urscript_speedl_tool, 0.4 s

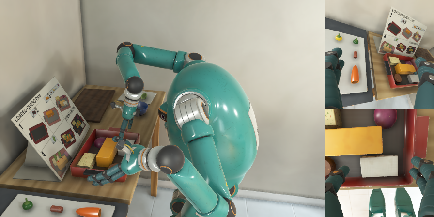R -144 730 1209, -21 98 3, 14 0 99, 112, tips 0 -65 146, 12 64 147, -12 64 147. L -149 570 788, -79 37 48, 32 -41 85, 126, tips 0 75 145, 12 -74 147, -12 -74 147. Base. Camera 824, 2 45 89, 100 -3 0

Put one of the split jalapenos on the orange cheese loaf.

speedl(in_tool([0.067, 0.108, -0.015, -0.08, 0.04, 0.29]), a=5) # right
rq_move(88) # right
set_thumb([0.000, 0.028, 0.000]) # right
set_index([0.000, -0.039, 0.000]) # right
set_middle([0.000, -0.039, 0.000]) # right
speedl(in_tool([0.000, 0.000, 0.000, 0.00, 0.00, 0.00]), a=5) # left
rq_move(0) # left
set_thumb([0.000, 0.000, 0.000]) # left
set_index([0.000, 0.000, 0.000]) # left
set_middle([0.000, 0.000, 0.000]) # left
set_base([0.000, 0.000, 0.000])
